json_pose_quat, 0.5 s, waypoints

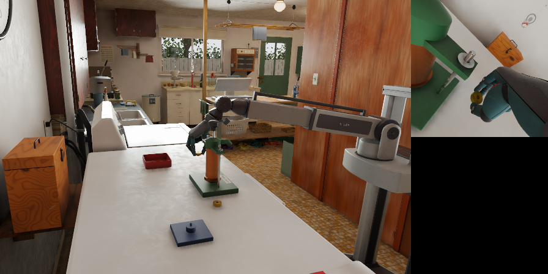R 860 -34 1036, 0 -6 -100, 99 14 -1, 23, tips 15 28 122, 23 66 123, 7 66 122, -8 29 69, -16 30 60. Base. Camera 1054 1158 1414, -18 -95 -25, -98 18 2
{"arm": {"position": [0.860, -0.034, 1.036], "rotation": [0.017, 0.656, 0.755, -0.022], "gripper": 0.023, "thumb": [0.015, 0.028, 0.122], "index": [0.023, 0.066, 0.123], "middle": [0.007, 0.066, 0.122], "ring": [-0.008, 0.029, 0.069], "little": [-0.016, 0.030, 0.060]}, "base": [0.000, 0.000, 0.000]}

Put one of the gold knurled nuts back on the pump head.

{"arm": {"position": [0.846, 0.002, 1.144], "rotation": [0.013, 0.656, 0.755, -0.017], "gripper": 0.009, "thumb": [0.016, 0.040, 0.119], "index": [0.022, 0.059, 0.121], "middle": [0.006, 0.061, 0.121], "ring": [-0.008, 0.028, 0.064], "little": [-0.016, 0.031, 0.058]}}
